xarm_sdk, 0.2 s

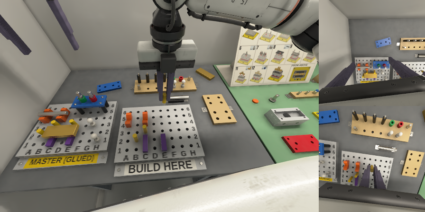R 403 -88 972, 1 -1 -100, -14 -99 0, 13. L 571 233 1087, 0 0 -100, 0 -100 0, 128. Base. Head -12 51. Camera 144 -16 1253, 61 -13 -78, -21 -98 0
right.set_servo_cartesian([403.2, -88.1, 972.5, 179.8, -0.8, -8.0])
right.set_gripper_position(84)
left.set_servo_cartesian([570.6, 233.4, 1087.1, 180.0, 0.0, 0.0])
left.set_gripper_position(850)
base.move(0.0, 0.0, 0.0)
head.move(-12.0, 51.2)

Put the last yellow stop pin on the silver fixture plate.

right.set_servo_cartesian([358.3, -74.4, 954.5, 179.9, -0.1, -8.0])
right.set_gripper_position(0)
left.set_servo_cartesian([570.7, 233.7, 1086.9, 180.0, 0.0, 0.0])
